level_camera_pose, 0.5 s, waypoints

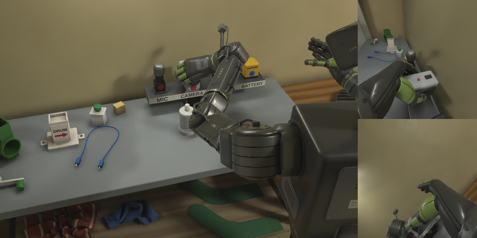R 405 637 1160, -93 -17 33, 35 -10 93, 96, tips 15 -12 123, 21 106 124, 4 106 125, -13 107 122, -28 104 102. L 35 787 1293, -20 74 65, 97 4 25, 52, tips 16 -11 124, 21 -77 125, 4 -79 126, -13 -79 122, -28 -75 109. Base. Camera 926, 0 61 79, 100 0 0
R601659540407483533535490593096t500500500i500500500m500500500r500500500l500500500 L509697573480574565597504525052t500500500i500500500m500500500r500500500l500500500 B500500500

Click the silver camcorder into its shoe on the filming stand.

L509696573479574564596504526069t500511500i500488500m500488500r500488500l500487499
